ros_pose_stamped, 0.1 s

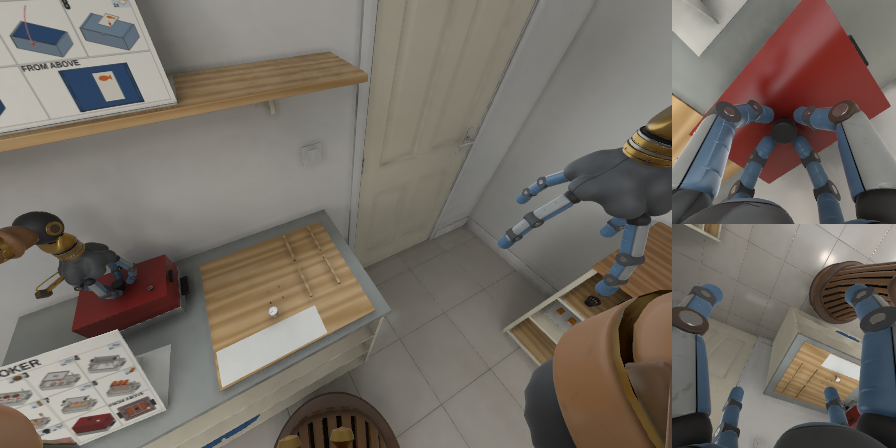R 355 -479 528, 0 0 -100, 0 100 0, 195, tips 0 -110 179, 109 0 179, 0 109 179, -109 0 179. L 584 655 167, 0 0 -100, -35 94 0, 44, tips 0 32 179, 32 0 179, 0 -32 179, -32 0 179. Base. Camera 112 -9 901, 66 -8 -75, -12 -99 0
right_pose: {position: {x: 0.3549, y: -0.4791, z: 0.5279}, orientation: {x: 0.000, y: 1.000, z: -0.001, w: 0.001}}
right_gripper: {position: 0.1954}
right_thumb: {thumb_x: 0.0000, thumb_y: -0.1096, thumb_z: 0.1789}
right_index: {index_x: 0.1094, index_y: 0.0000, index_z: 0.1790}
right_middle: {middle_x: 0.0000, middle_y: 0.1094, middle_z: 0.1790}
right_ring: {ring_x: -0.1094, ring_y: 0.0000, ring_z: 0.1790}
left_pose: {position: {x: 0.5836, y: 0.6551, z: 0.1673}, orientation: {x: 0.179, y: -0.984, z: 0.001, w: 0.000}}
left_gripper: {position: 0.0442}
left_thumb: {thumb_x: 0.0000, thumb_y: 0.0315, thumb_z: 0.1789}
left_index: {index_x: 0.0320, index_y: 0.0002, index_z: 0.1788}
left_middle: {middle_x: -0.0001, middle_y: -0.0323, middle_z: 0.1792}
left_ring: {ring_x: -0.0320, ring_y: 0.0002, ring_z: 0.1789}
base: {forward: 0.0000, left: 0.0000, turn_left: 0.000}

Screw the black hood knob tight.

right_pose: {position: {x: 0.3552, y: -0.4793, z: 0.5296}, orientation: {x: 0.000, y: 1.000, z: 0.000, w: 0.001}}
left_pose: {position: {x: 0.5835, y: 0.6549, z: 0.1696}, orientation: {x: 0.371, y: -0.928, z: 0.001, w: 0.001}}
left_thumb: {thumb_x: 0.0000, thumb_y: 0.0323, thumb_z: 0.1790}
left_index: {index_x: 0.0320, index_y: 0.0002, index_z: 0.1789}
left_middle: {middle_x: -0.0001, middle_y: -0.0320, middle_z: 0.1792}
left_ring: {ring_x: -0.0323, ring_y: 0.0002, ring_z: 0.1790}
base: {forward: 0.0001, left: -0.0001, turn_left: 0.000}
